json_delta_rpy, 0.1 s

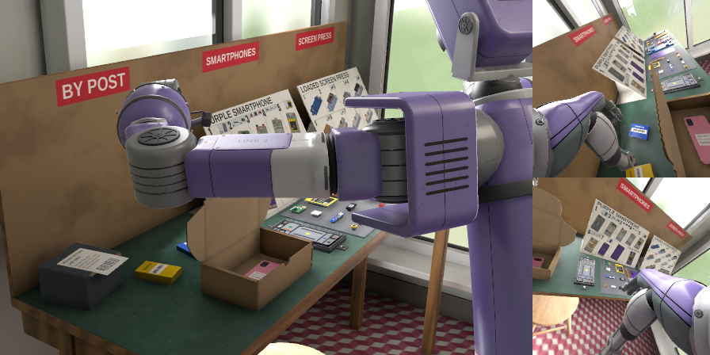R 414 -180 225, 0 1 -100, 100 0 0, 96, tips 15 -12 123, 21 106 124, 4 106 125, -13 107 122. L 593 296 209, -1 -4 -100, -86 51 -1, 63, tips 15 -8 124, 21 -86 126, 4 -86 126, -12 -87 122. Base. Camera -566 710 662, 84 -43 -34, -45 -89 2

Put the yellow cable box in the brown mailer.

{"left": {"position": {"x": 0.3, "y": 9.4, "z": -22.7}, "rotation": {"roll": 0.2, "pitch": 0.3, "yaw": -2.2}}}
